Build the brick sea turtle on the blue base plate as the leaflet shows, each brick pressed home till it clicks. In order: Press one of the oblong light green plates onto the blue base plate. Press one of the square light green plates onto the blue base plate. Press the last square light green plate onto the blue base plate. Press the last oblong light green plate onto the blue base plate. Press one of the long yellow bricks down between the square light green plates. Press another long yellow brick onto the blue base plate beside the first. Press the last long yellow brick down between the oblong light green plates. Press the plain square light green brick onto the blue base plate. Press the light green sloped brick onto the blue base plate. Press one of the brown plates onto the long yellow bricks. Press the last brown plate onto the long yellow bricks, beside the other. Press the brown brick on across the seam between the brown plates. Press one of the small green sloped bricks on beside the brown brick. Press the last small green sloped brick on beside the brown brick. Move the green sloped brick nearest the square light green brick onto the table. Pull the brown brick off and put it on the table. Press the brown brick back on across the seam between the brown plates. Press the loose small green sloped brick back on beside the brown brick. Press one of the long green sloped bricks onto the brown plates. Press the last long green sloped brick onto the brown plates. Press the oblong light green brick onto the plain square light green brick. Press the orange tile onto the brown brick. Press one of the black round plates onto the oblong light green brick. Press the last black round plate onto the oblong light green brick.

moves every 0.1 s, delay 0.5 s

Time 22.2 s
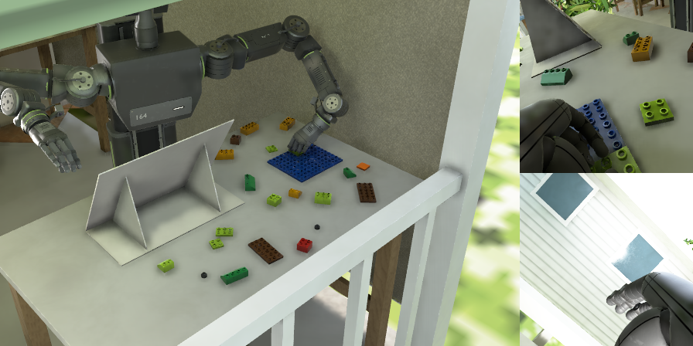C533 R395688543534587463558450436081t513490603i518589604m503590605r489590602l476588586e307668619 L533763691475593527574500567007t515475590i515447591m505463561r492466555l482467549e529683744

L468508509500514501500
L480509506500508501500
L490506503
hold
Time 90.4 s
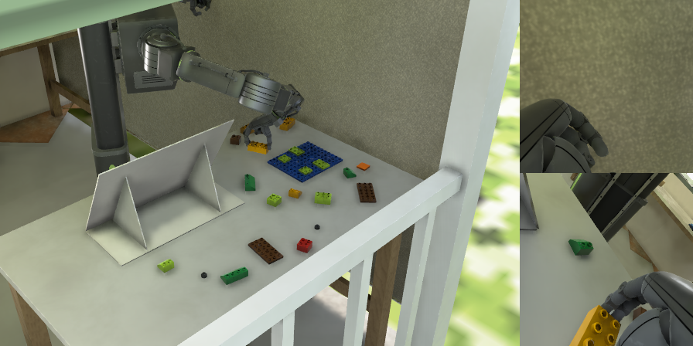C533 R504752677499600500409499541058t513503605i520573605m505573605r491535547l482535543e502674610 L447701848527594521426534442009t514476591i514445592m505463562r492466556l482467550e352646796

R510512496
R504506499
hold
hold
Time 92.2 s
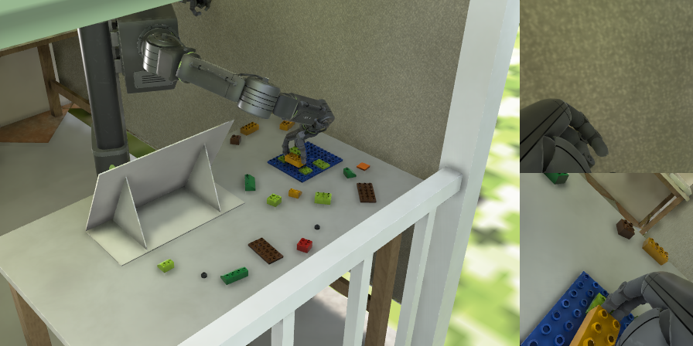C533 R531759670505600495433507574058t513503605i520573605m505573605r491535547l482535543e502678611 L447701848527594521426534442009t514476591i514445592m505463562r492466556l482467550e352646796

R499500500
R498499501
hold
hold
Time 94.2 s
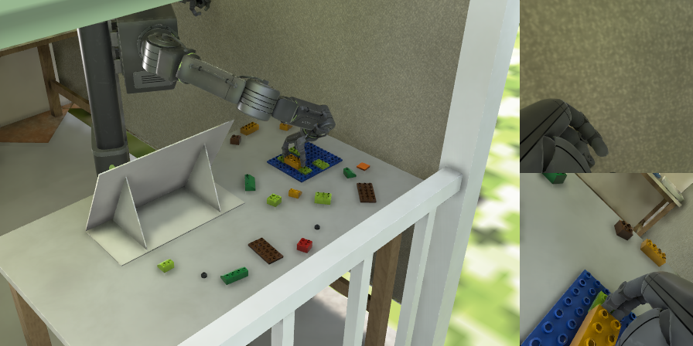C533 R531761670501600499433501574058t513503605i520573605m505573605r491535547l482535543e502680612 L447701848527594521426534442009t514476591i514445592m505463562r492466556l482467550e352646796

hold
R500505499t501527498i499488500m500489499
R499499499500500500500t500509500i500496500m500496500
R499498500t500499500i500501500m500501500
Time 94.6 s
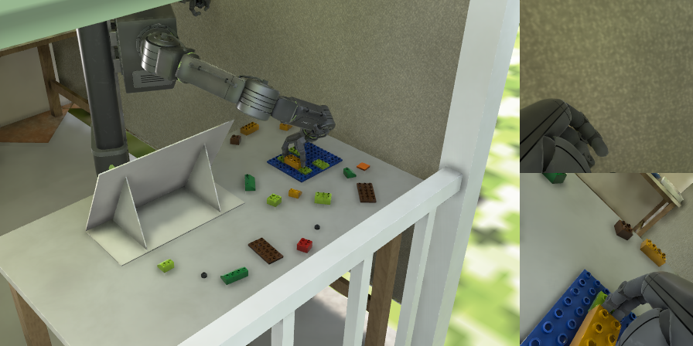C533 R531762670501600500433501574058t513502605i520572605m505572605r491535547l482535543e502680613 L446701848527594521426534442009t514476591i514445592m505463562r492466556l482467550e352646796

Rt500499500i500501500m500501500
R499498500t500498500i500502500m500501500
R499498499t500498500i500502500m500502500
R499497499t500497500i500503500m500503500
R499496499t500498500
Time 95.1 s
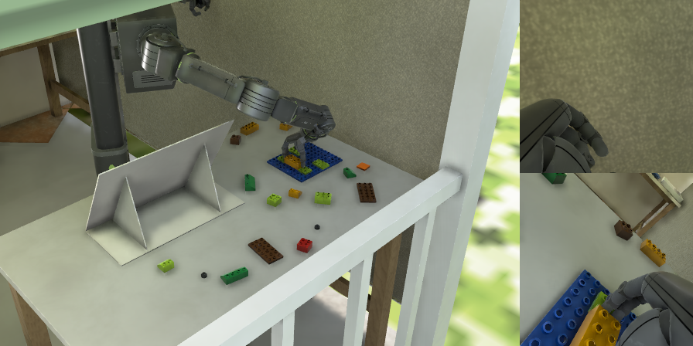C533 R531761670500600500433500574059t513501605i520573605m505573605r491535547l482535543e502680612 L447701848527594521426534442009t514476591i514445592m505463562r492466556l482467550e352646796

R499489499t499500500i500505500m500504500r500500503l500500502
R501484497t500502500r500499503l500499503
R510485484i500502500r500499506l501498505
R519491473t500501500m500501500r500500504l500499503e500495497
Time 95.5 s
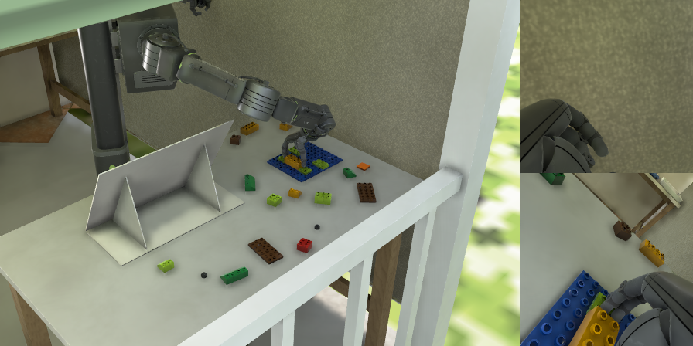C533 R531761671501600500433500574064t513499605i520575605m505575605r491535547l482535543e502680612 L447701848527594521426534442009t514476591i514445592m505463562r492466556l482467550e352646796

R517498475500501501500r500500503
R509502486r500500502l500500501
R502504496l500500501
R499504499r500500502l500500501
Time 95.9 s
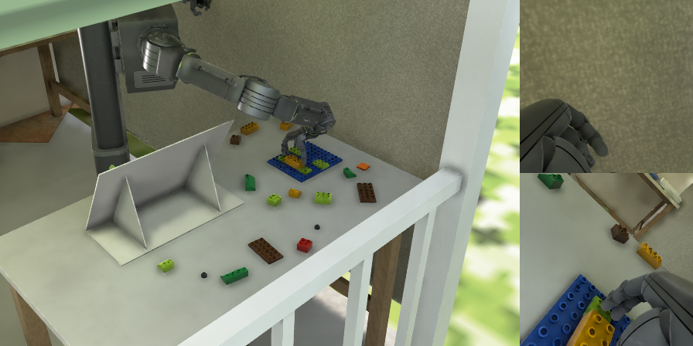C533 R531757670501600500433501574069t513498605i520580605m505579605r492535550l482534545e501678610 L447701848527594521426534442009t514476591i514445592m505463562r492466556l482467550e352646796

R499504500l500500501
R499505499l501500501
R500506499r500499501
R499506499l501500501
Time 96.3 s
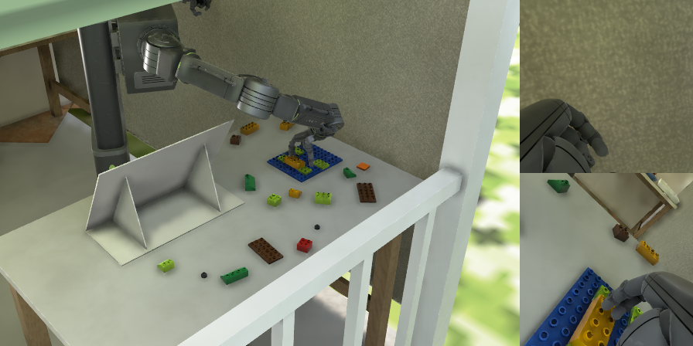C533 R536756663500600500434500575069t513499605i520580605m505580605r492534554l482533548e502678610 L447701848526594521426534442009t514476591i514445592m505463562r492466556l482467550e352646796

R499508499
R499510499m500500501
R500512499m500500502
R500512499i499500501
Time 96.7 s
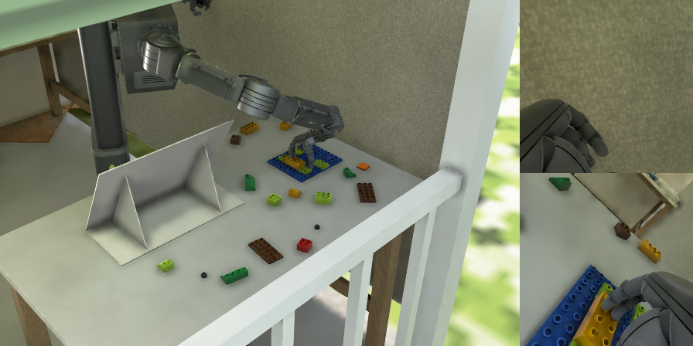C533 R536758663500600500434500575069t513499605i520580605m506580605r492534555l482533549e502678610 L447701848527594521426534442009t514476591i514445592m505463562r492466556l482467550e352646796

R500514499
R500516499m499500503
hold
R500516499i499500500
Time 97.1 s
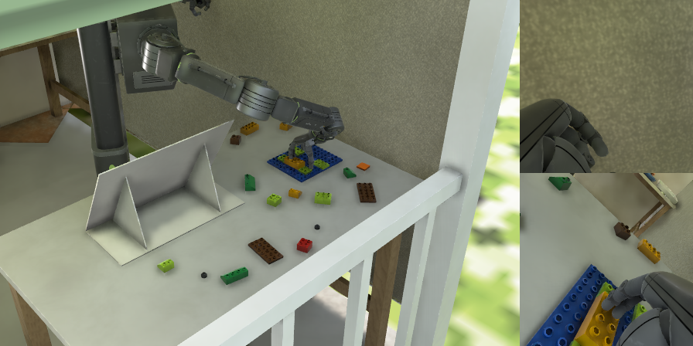C533 R536758663499600501434498575069t513499605i520580605m506580604r492534556l482533550e502680611 L446701848527594521426534442009t514476591i514445592m505463562r492466556l482467550e352646796

hold
hold
R500506499498500499500m499502503
R499498499499500500500
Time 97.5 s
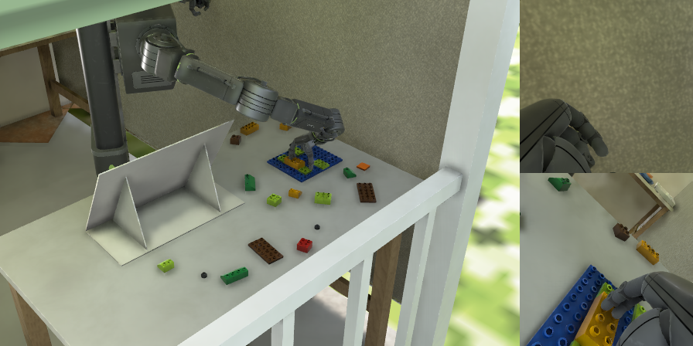C533 R536759663498600503433496575068t513499605i520580606m506579604r492534556l482533550e502681612 L446701848527594521426534442009t514476591i514445592m505463562r492466556l482467550e352646796

R500494500i500501499
R499491501499501499500m500504502
R494481508499503499500m500501500
R487473517499506499500t500496500i500505500m501504498e498481490
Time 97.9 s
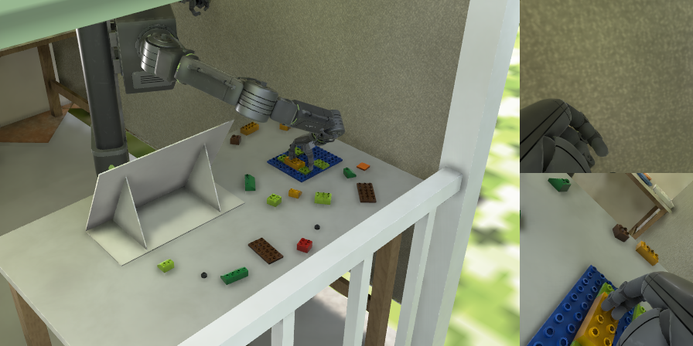C533 R536759663498600504433496574068t513499605i520580606m505579604r492534556l482533550e502681611 L446701848527594521426534442009t514476591i514445592m505463562r492466556l482467550e352647796

R477475534499513499500m501503498e497480489
R469483549499520499500t500496500
R465491557499526500500
R465495559500529500500e505490506
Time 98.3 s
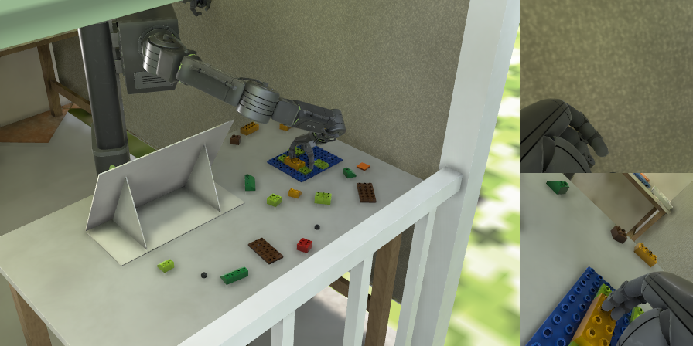C533 R536757663497600504434495575070t513499605i519580605m505582607r492534556l482533550e501679609 L447701848526594521426534442009t514476591i514445592m505463562r492466556l482467550e352646796

R471498560500531500500e512486518
R477499560501532500500e519479532
R487500560501531500500e523477545
R495501558501530500500e521486548 Le500500500
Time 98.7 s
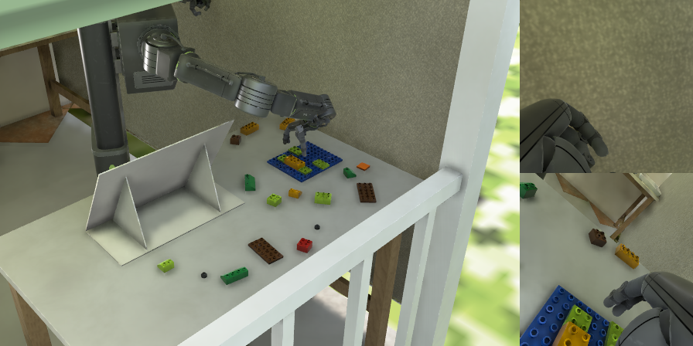C533 R528749676499600502448498585078t513494605i519585605m506585605r492534556l482533550e500673607 L447701848527594521426534442009t514476591i514445592m505463562r492466556l482467550e352646796

R503502560500530500500e516506547
R510503562501530500500e511525544
R518506565501530499500e508534549
R522509566501529499500e504537554
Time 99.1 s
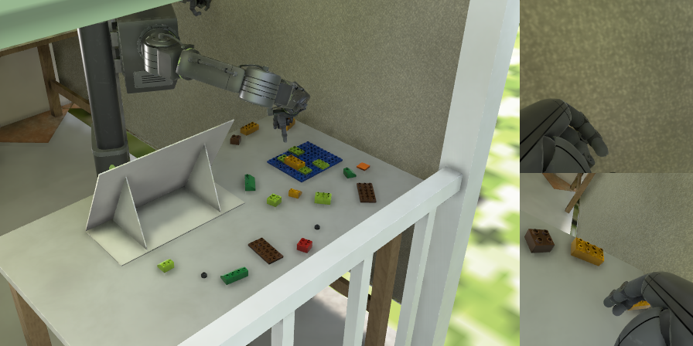C533 R519749697500600500483500599079t513494605i519585605m506585605r492534556l482533550e506667616 L447701848526594521426534442009t514476591i514445592m505463562r492466556l482467550e352646796

R519514556500524499500e500533551
R513520540500517499500e496530539
R507517522501510498500e496521524
hold
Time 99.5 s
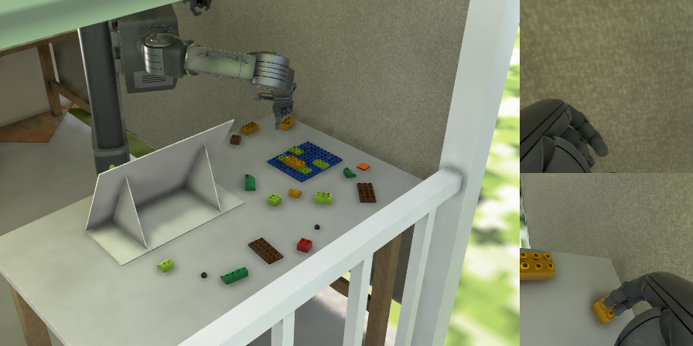C533 R520750719499600500519501598079t513494605i519585605m506585605r492534556l482533550e511671633 L447701848526594521426534442009t514476591i514445592m505463562r492466556l482467550e352646796

hold
hold
R500500499500500500500
hold
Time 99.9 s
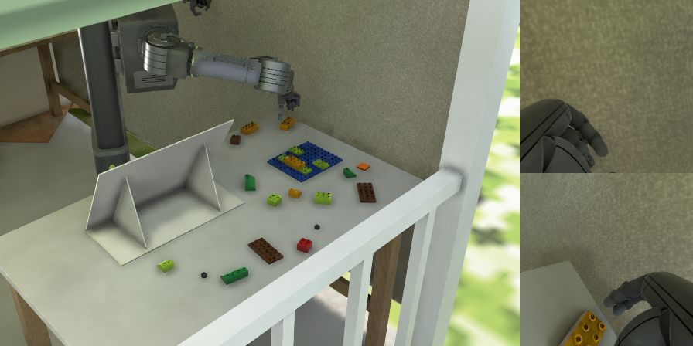C533 R526755737499600499544501590079t513494605i519585605m506585605r492534556l482533550e511681648 L447701848526594521426534442009t514476591i514445592m505463562r492466556l482467550e352646796

hold
R501509499500501500500
R502516498500502500500
R502519498
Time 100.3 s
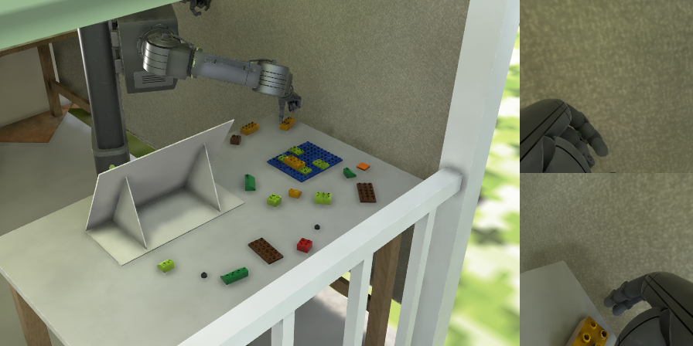C533 R527757738500600500546500589079t513494605i519585605m506585605r492534556l482533550e510682649 L447701848527594521426534442009t514476591i514445592m505463562r492466556l482467550e352646796

R501514499
hold
hold
R499500499
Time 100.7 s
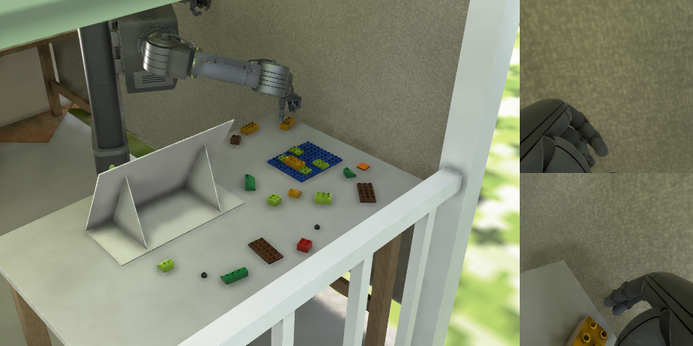C533 R527759738500600500547500588079t513494605i519585605m506585605r492534556l482533550e510684650 L447701848527594521426534442009t514476591i514445592m505463562r492466556l482467550e352646796

hold
Rt500505500i500494500m500495500
hold
Ri501495500
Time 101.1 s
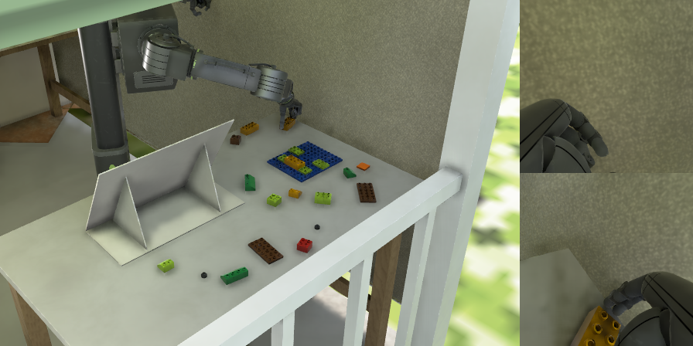C533 R528763738499600500548500588079t513494605i519585605m506585605r492534556l482533550e509686650 L447701848527594521426534442009t514476591i514445592m505463562r492466556l482467550e352646796

Rt500503500i501495500m500495500
Rt500504500i500494500m500495500
Rt500504500m500495500
Rt500504500i500494500m500495500
Rt500499500i500499500m500495500
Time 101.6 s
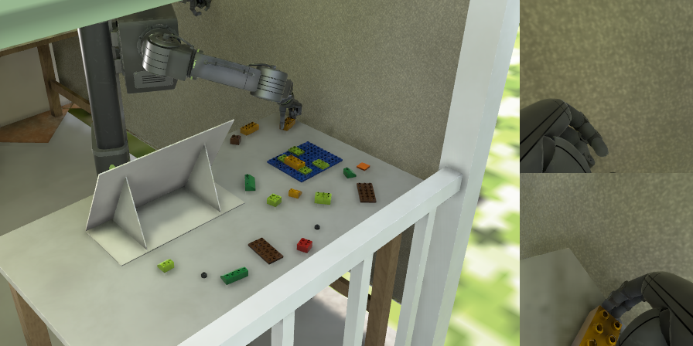C533 R528763738500600500548500588069t513499605i520579605m506580605r492534556l482533550e509687650 L447701848527594521426534442009t514476591i514445592m505463562r492466556l482467550e352646796

Rt500501500i500499500m499500500
Rt500515500i499494500m500495499r500500498l500500499
Rt501529498i499487500m500490498l500500498
Rt502537495i499482499m500484497r500500497
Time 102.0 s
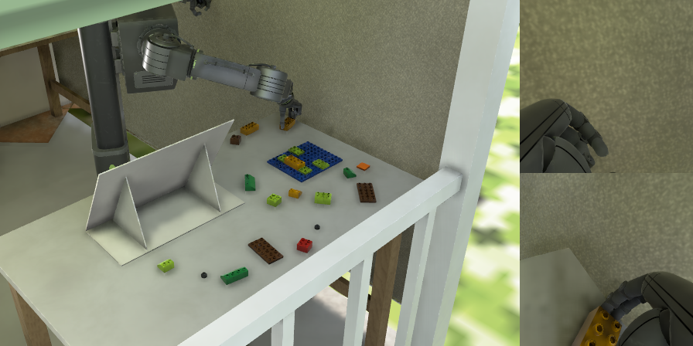C533 R528763738500600500548500588061t513501604i520574605m506574605r492534556l482533550e509687650 L447701848527594521426534442009t514476591i514445592m505463562r492466556l482467550e352646796

Rt502535495l500500498
Rt503535494i499481498m499483497r500500498l501500498
Rr500500498
Rr500500498l500500498
hold
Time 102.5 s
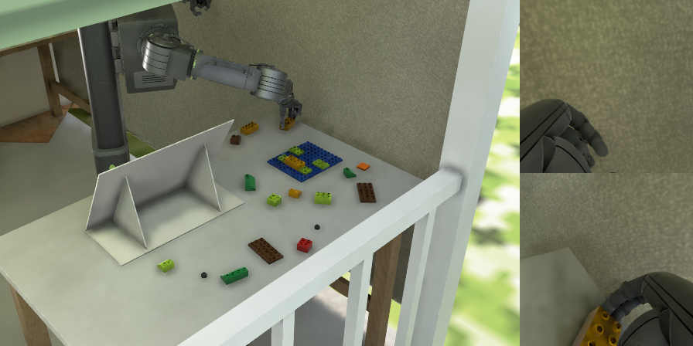C533 R528763738500600500548500588059t512502605i520574605m505574605r492533555l482533549e509687650 L447701848527594521426534442009t514476591i514445592m505463562r492466556l482467550e352646796

Rr500500498l500500498
R499490498500499500500
R498474497500497500500r500500498l500501498
R494462487500491500500
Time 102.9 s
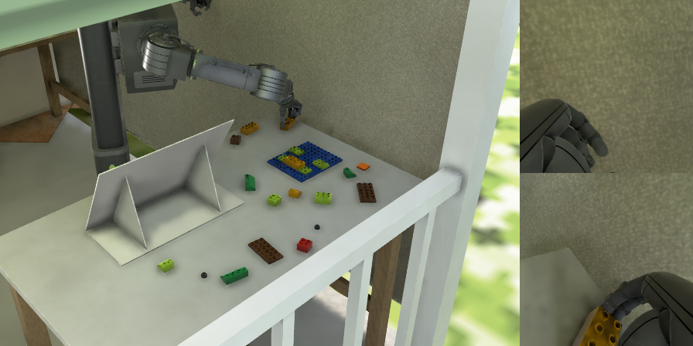C533 R528763738500600500548500588058t513503605i520573605m505574605r492533551l482533546e509687650 L447701848527594521426534442009t514476591i514445592m505463562r492466556l482467550e352646796

R488461469500483500500e507461466
R482469452500476500500r500501499l500501499e504458456
R479480443500472501500
R480490440500469501500
R486496440499468501500
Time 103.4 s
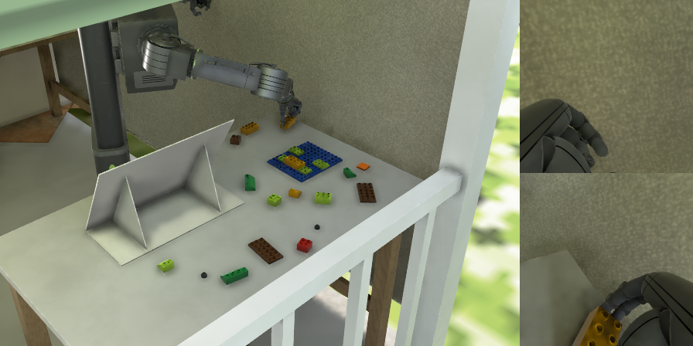C533 R527758738500600500546500589058t513503605i520573605m505574605r492533549l482534544e511682648 L447701848527594521426534442009t514476591i514445592m505463562r492466556l482467550e352646796

R495498441500468501500r500501499
R503499442500468501500
R513500443500467501500
R522501444500467501500
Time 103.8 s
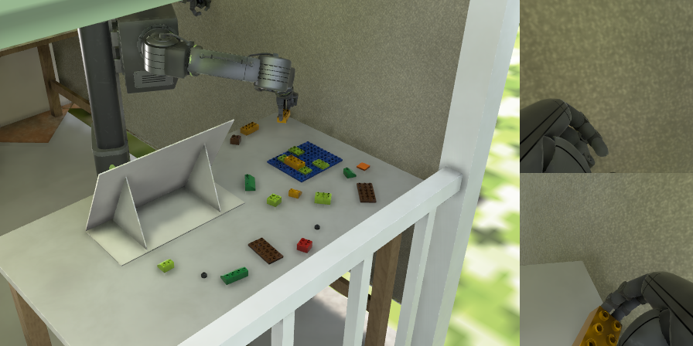C533 R522749722501600500518500598058t513503605i520573605m505574605r492534548l482535543e511668632 L447701848527594521426534442009t514476591i514445592m505463562r492466556l482467550e352646796

R530503445500468501500m500483497r499501500e493516490
R536507445500470501500e498512500
R533512453500475501500e502511508
R524518466500481501500e504513514
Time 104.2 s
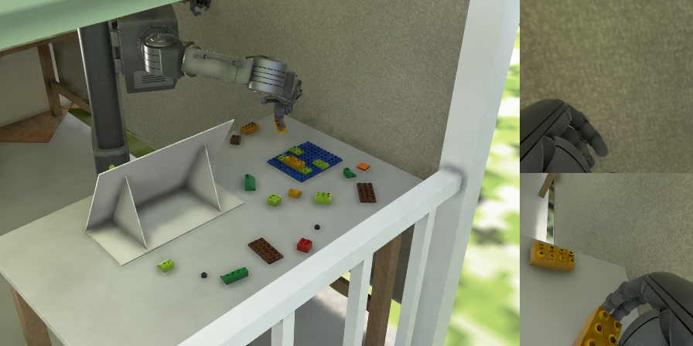C533 R521748701501600499480501598058t513503605i520573605m505574605r492535547l482535542e505671615 L447701848527594521426534442009t514476591i514445592m505463562r492466556l482467550e352646796

R513519480500489500500
R506514490
R502507496
R500502498499499500500
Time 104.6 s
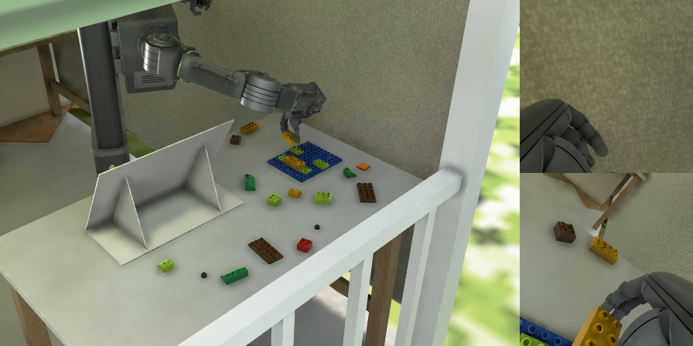C533 R532750682500600500445500583058t513503605i520573605m506574605r491536547l482535542e503677613 L447701848527594521426534442009t514476591i514445592m505463562r492466556l482467550e352646796

hold
hold
hold
R500500500
